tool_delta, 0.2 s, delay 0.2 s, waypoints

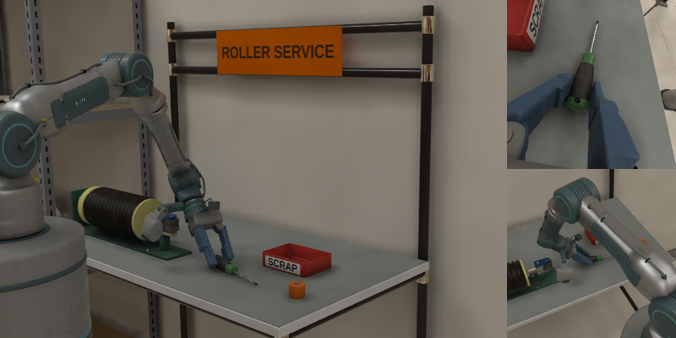R -113 552 1712, 34 77 -54, -85 -1 -53, 32. Base. Camera 573, 0 18 98, 100 2 0

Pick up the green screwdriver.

R502499497501500500468 B501500500
